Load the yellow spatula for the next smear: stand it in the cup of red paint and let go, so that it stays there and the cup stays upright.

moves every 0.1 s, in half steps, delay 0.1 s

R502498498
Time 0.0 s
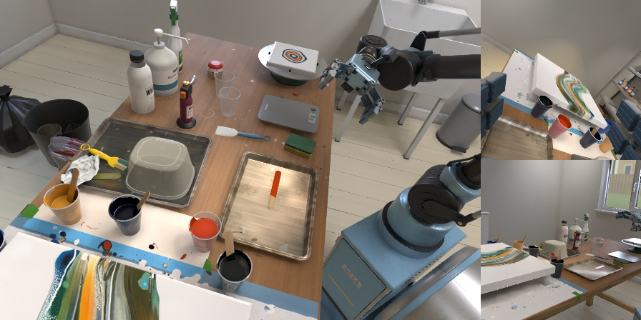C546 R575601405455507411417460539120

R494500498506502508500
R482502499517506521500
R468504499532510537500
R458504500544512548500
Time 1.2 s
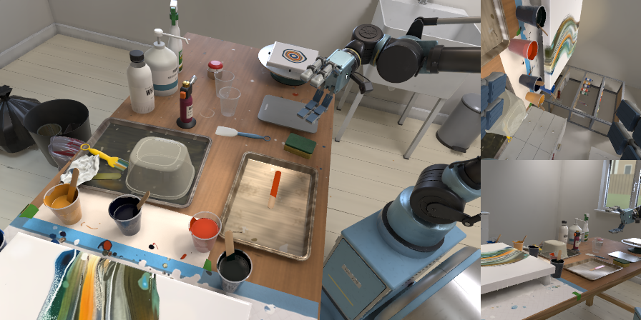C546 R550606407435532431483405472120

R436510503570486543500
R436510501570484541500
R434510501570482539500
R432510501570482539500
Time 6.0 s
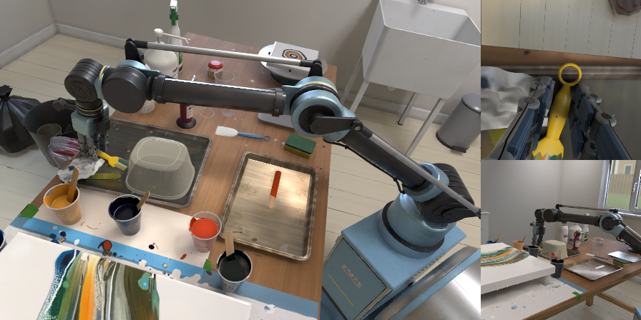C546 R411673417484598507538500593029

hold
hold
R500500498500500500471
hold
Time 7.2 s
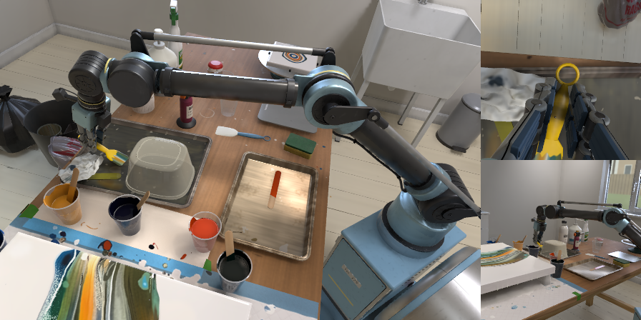C546 R412662418474596513540498592019

R512398493526508547500
R514404495524506547500
R516414491522504549500
R520422489520500549500
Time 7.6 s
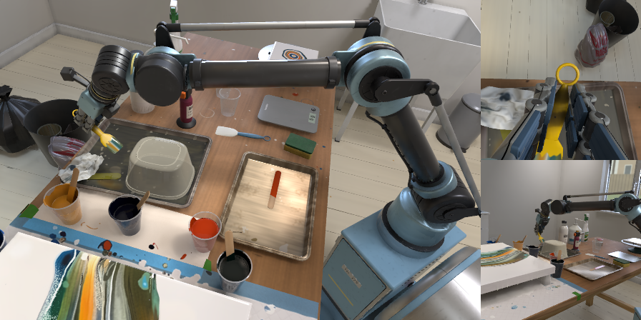C546 R413643417448580530545496589019

R525428487520496551500
R531436483518494551500
R537442480516490551500
R543448478514486549500
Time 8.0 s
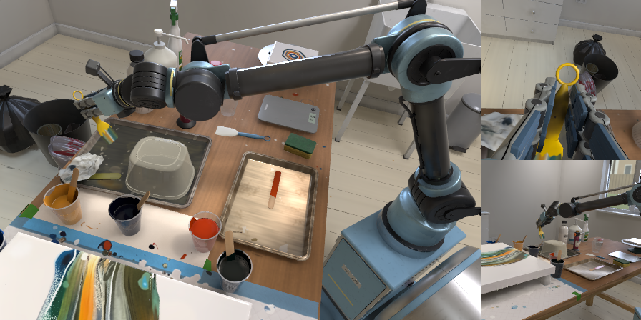C546 R418630414423552537543500590019

R549454478514482547500
R553460474512478548500
R559466471510472544500
R567468467510466538500
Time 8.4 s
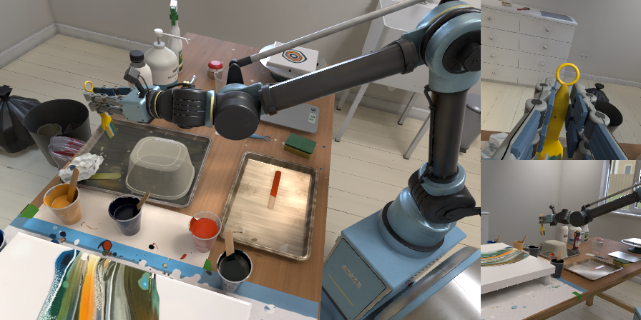C546 R428621410406520529530504595019

R572474459509460530500
R576480455509454526500
R578482463509452522500
R578484463507452520500
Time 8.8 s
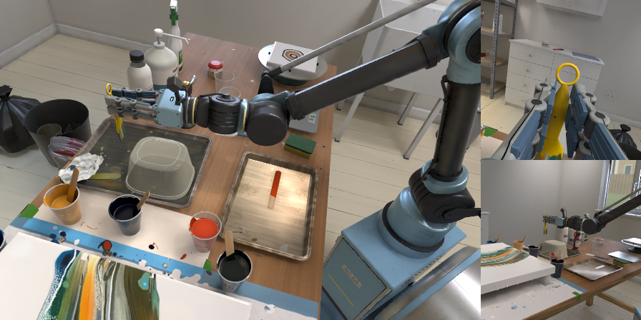C546 R443617403400499501501500600019

R578492455507450512500
R578496459508448504500
R578496461508446496500
R576498463508446492500
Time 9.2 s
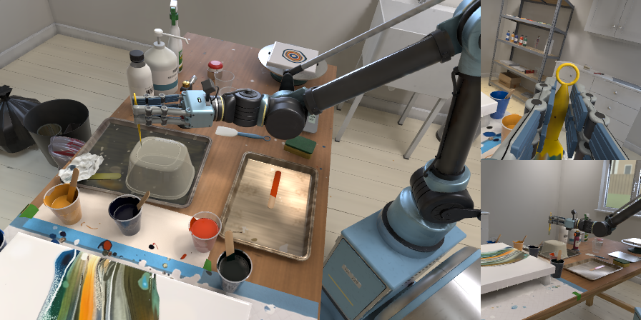C546 R459615394406494467467495594019

R575500465508448490500
R573502467507450488500
R567502469507452486500
R559500473505456486500
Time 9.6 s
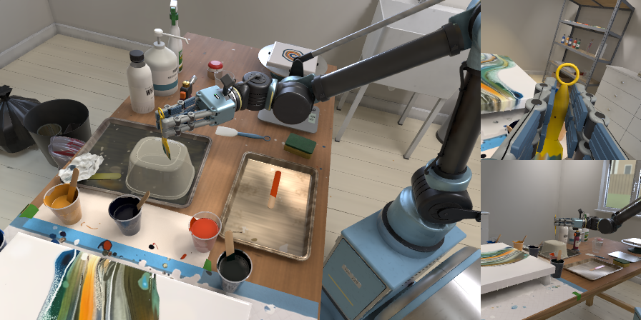C546 R474616387423503436436495577019

R547498476503462488500
R537498482504470490500
R523498487502480494500
hold
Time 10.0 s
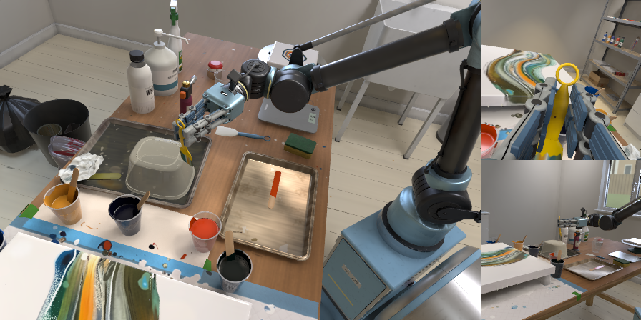C546 R484617383441511420419499559019

hold
hold
hold
hold
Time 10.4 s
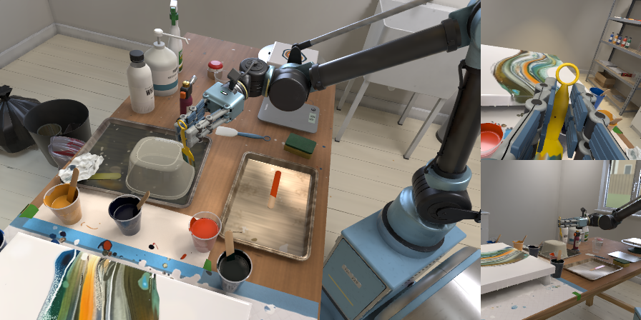C546 R484617383443511419418499557019

hold
R500496498
R500494496
hold
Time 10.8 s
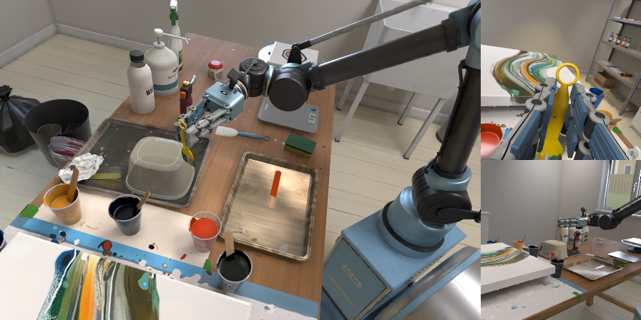C546 R484617383443511419418499557019

hold
R502498498
hold
R504498494
